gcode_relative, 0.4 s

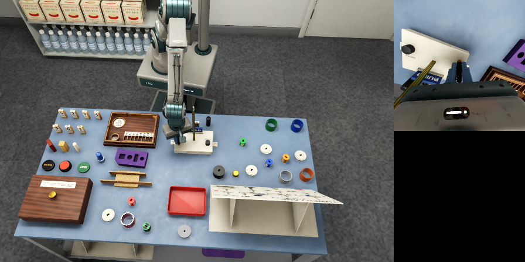R 461 162 64, 0 0 -100, 59 -81 0, 12. Base. Camera 1119 402 1234, -52 -12 -84, -23 97 0

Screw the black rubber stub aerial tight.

G91 G1 X0.7 Y-0.5 Z-0.1 A-0.1 B0.1 C-45.9 S0.0
